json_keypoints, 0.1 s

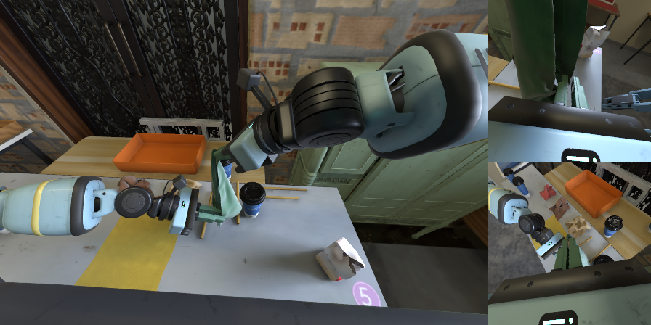R 412 64 401, 33 69 -64, 90 -43 0, 2. L 374 84 199, 10 -88 -47, -99 -12 1, 9. Base. Head 3 45. Camera 162 4 629, 71 4 -71, 5 -100 0
{"right": {"points": [372.8, -19.0, 478.4, 402.6, 68.8, 401.5, 422.3, 59.4, 401.5]}, "left": {"points": [361.7, 188.8, 255.8, 359.4, 81.9, 199.3, 387.7, 85.2, 199.1]}, "base": [0.0, 0.0, 0.000], "head": [0.054, 0.786]}

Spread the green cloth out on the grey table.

{"right": {"points": [372.9, -19.1, 478.4, 401.2, 69.4, 401.5, 424.0, 58.5, 401.5]}, "left": {"points": [359.4, 189.6, 249.8, 356.9, 82.8, 193.3, 386.0, 86.2, 193.1]}, "base": [-0.1, 0.0, 0.000]}
